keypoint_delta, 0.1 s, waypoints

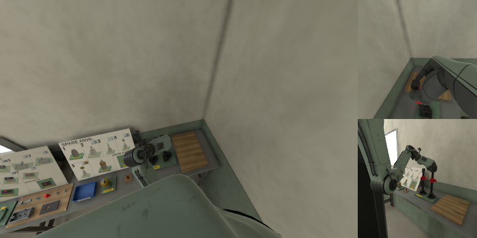R -105 630 409, -17 73 66, 97 1 24, 19, tips 19 29 149, 20 82 150, 9 52 79, -14 50 71. Base. Head 67 48. Camera 901, 0 74 67, 100 0 0

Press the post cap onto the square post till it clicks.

R527473484483500495513501503t500490500i499510500m499500509r500498508 B500500500 E497500
